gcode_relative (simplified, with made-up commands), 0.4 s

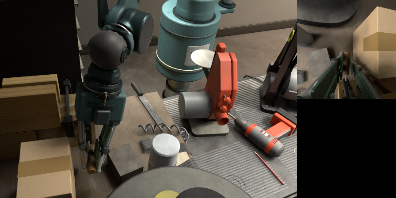R 727 -641 73, 22 -22 -95, -11 -97 20, 20. Camera 1200 -702 738, -67 29 -68, 33 94 8

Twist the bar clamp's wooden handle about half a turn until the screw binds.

G91 G1 X-0.3 Y1.8 Z-1.0 A-16.0 B1.8 C-0.4 S0.5
